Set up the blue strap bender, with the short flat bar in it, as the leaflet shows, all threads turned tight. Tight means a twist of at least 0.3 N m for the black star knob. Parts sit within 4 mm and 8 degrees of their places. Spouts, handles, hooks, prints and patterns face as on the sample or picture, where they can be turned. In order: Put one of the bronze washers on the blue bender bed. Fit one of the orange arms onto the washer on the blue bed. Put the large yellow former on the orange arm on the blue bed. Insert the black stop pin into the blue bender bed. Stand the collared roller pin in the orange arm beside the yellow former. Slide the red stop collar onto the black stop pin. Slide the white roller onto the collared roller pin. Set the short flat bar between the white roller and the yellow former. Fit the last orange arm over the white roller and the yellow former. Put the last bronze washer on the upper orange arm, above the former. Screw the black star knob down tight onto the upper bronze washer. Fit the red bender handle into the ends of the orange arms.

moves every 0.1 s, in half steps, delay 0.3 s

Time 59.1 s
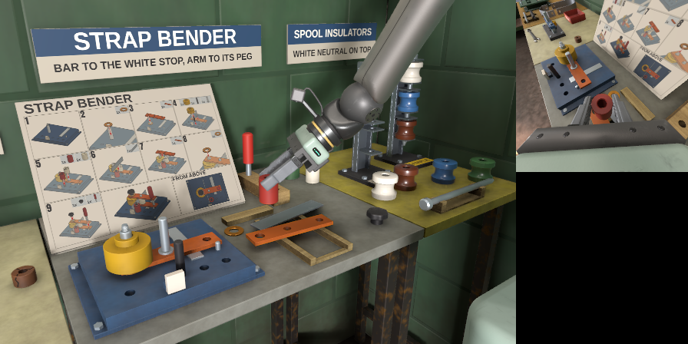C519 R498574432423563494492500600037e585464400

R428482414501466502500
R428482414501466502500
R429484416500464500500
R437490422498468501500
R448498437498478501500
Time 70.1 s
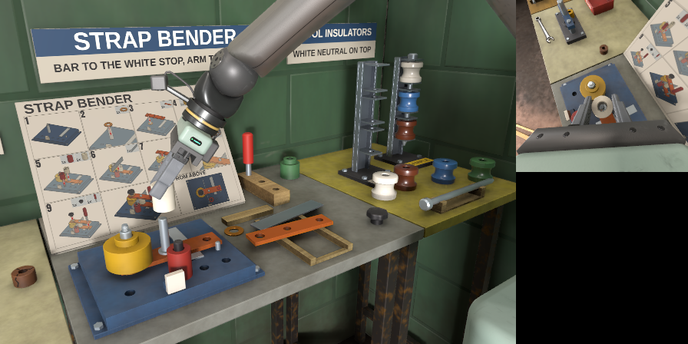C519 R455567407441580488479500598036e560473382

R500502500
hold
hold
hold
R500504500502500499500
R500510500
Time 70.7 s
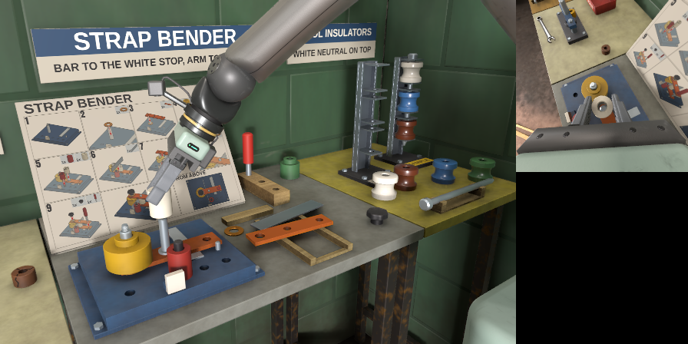C519 R454569406441580487479500598036e559474382

R500516500
R501520502
R500528500
R500536500
R500546500
R502550499
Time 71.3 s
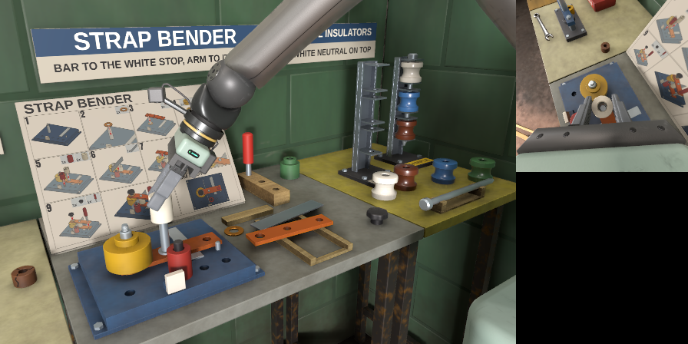C519 R454572406442580488479500598036e557475383

R502544499
R500530500
R501514502
hold
hold
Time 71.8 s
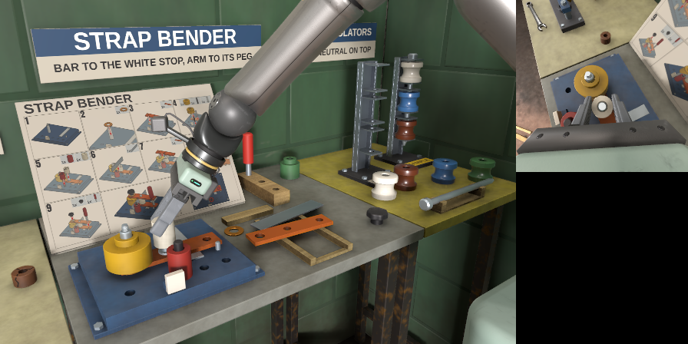C519 R454584406442580488479500598036e554479387

hold
R500500500499500498513
hold
hold
hold
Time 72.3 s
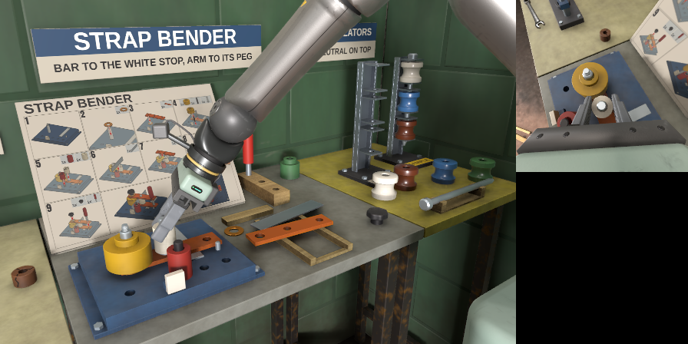C519 R454586406442580488479500598036e553480388

hold
R499494498
R500484500501498502500
R512466506501496502500
R528452513498494501500
R548448526500488503500
R566458542500484503500
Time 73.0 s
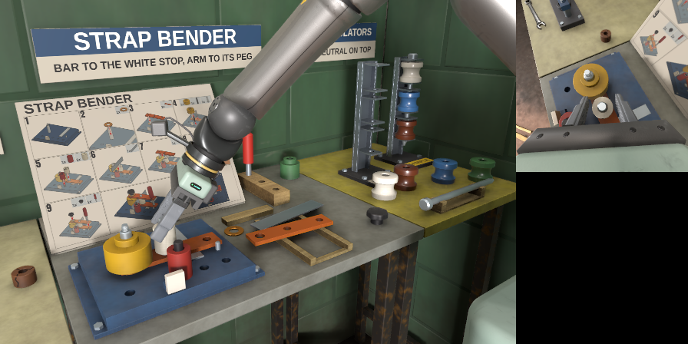C519 R454584406442580487479500598049e554479388

R575478553498482504500
R576498558497480505500
R575512561498480504500
R574520562498482504500
R574526562498482504500
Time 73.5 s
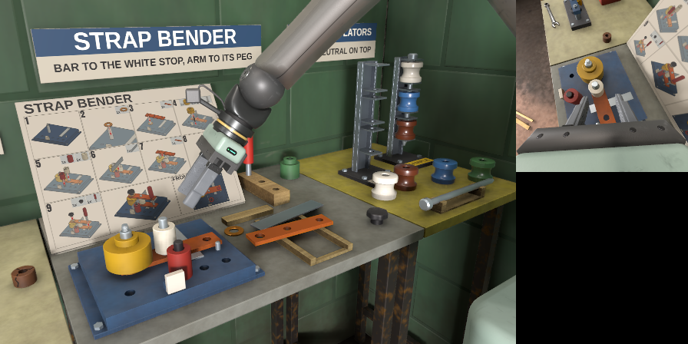C519 R468573415441579480467500595049e566472392

R572530563497480502500
R572530563497480502500
R572530563498482504500
R572528563498482504500
R570528560495482504500
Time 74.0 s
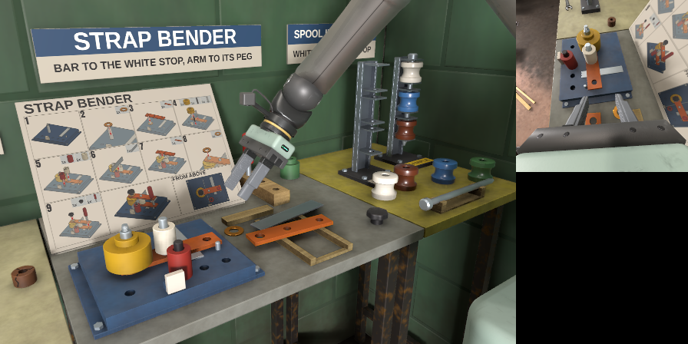C519 R489578432443576468451500587049e573474406

R557528550497486502500
R544526537498490501500
R523522520
R509518508500498500500
R501510502
